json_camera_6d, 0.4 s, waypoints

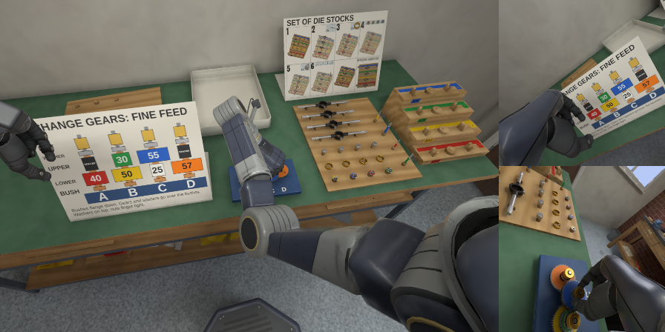R 64 15 753, 0 58 81, 92 32 -23, 7, tips 15 32 124, 15 62 126, 6 45 63, -10 43 56, -22 42 51. L -345 -2 412, -1 58 81, 25 79 -56, 14, tips 15 -27 124, 15 -67 126, 7 -44 74, -10 -40 66, -21 -39 59. Base. Head -14 54. Camera 683, 0 -58 -81
{"right": {"position": [0.064, 0.015, 0.753], "rotation": [0.397, -0.748, 0.532, 0.918, 0.323, -0.231], "gripper": 0.007, "thumb": [0.015, 0.032, 0.124], "index": [0.015, 0.062, 0.126], "middle": [0.006, 0.045, 0.063], "ring": [-0.010, 0.043, 0.056], "little": [-0.022, 0.042, 0.051]}, "left": {"position": [-0.345, -0.002, 0.412], "rotation": [0.969, -0.199, 0.149, 0.248, 0.789, -0.562], "gripper": 0.014, "thumb": [0.015, -0.027, 0.124], "index": [0.015, -0.067, 0.126], "middle": [0.007, -0.044, 0.074], "ring": [-0.010, -0.040, 0.066], "little": [-0.021, -0.039, 0.059]}, "base": [0.000, 0.000, 0.000], "head": [-0.249, 0.950]}

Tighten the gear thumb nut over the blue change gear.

{"right": {"position": [0.062, 0.016, 0.753], "rotation": [0.394, -0.747, 0.535, 0.919, 0.321, -0.229], "gripper": 0.015, "thumb": [0.014, 0.026, 0.124], "index": [0.015, 0.067, 0.126], "middle": [0.006, 0.045, 0.063], "ring": [-0.010, 0.042, 0.056], "little": [-0.021, 0.042, 0.051]}, "left": {"position": [-0.346, -0.003, 0.413], "rotation": [0.969, -0.198, 0.150, 0.248, 0.789, -0.562], "gripper": 0.014, "thumb": [0.015, -0.027, 0.124], "index": [0.015, -0.067, 0.125], "middle": [0.006, -0.043, 0.074], "ring": [-0.010, -0.040, 0.066], "little": [-0.021, -0.039, 0.059]}, "base": [0.000, 0.000, 0.000], "head": [-0.248, 0.950]}
